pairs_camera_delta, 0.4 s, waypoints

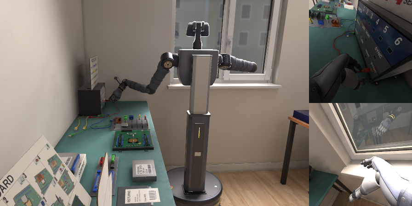R 377 -271 2283, -82 57 3, -14 -25 96, 96, tips 15 -12 123, 21 106 124, 4 106 125, -13 107 122, -28 104 102. L -417 -32 2202, -72 65 23, -10 -43 90, 13, tips 15 -27 124, 15 -66 126, 7 -43 74, -10 -40 66, -21 -39 60. Base. Camera 577, 1 -97 -25

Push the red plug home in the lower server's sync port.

R: position x=+0 y=+0 z=+0 thumb thumb_x=+0 thumb_y=+0 thumb_z=+0 | L: position x=-2 y=+1 z=+1 rotation rx=+0.0 ry=+0.0 rz=+0.1 grip=-8 thumb thumb_x=+0 thumb_y=-6 thumb_z=+0 index index_x=+0 index_y=+8 index_z=+0 middle middle_x=-1 middle_y=+0 middle_z=-1 ring ring_x=+0 ring_y=+0 ring_z=+0 little little_x=+1 little_y=+0 little_z=+0 | base forward=+0 left=+0 turn_left=+0.0
